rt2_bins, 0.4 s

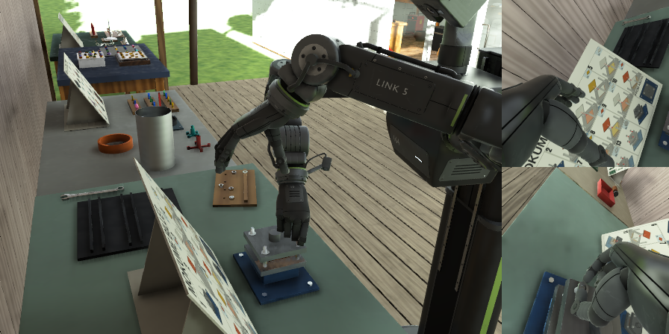R 433 183 97, 0 0 -100, 12 99 0, 5, tips 15 26 91, 15 50 92, 6 36 58, -8 35 51, -18 34 46. L 538 272 312, 0 0 -100, -94 34 0, 81, tips 13 10 103, 18 -89 104, 3 -90 105, -11 -90 102, -24 -88 86. Base. Camera 641 927 619, -13 -90 -42, -99 15 0

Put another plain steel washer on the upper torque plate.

0 127 128 122 128 128 128 255 128 128 128 128 128 128 128 128 128 128 128 128 128 128 128 128 128 128 128 128 128 0 128 128 128 128 128 128 128 128 128 128 128 128 128 128 128 128 128 128
